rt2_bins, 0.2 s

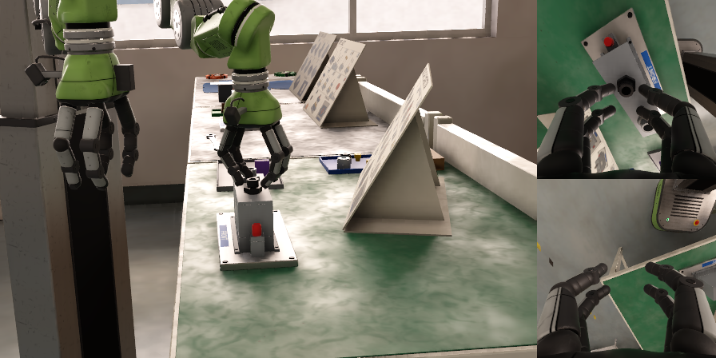R 316 -471 207, 0 1 -100, -11 99 1, 52, tips 18 -34 147, 18 34 146, -18 34 147, -18 -33 146. L 384 -130 123, 1 7 -100, -100 3 0, 31, tips 18 24 146, 18 -23 146, -18 -24 146, -18 23 146. Base. Camera 843 -1201 412, -37 90 -24, 93 37 -3

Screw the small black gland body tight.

0 128 128 128 128 128 128 150 128 128 128 128 128 128 128 128 128 128 128 128 128 128 128 128 128 133 190 128 128 128 128 128 128 128 128 128 128 128 128 128 128 128
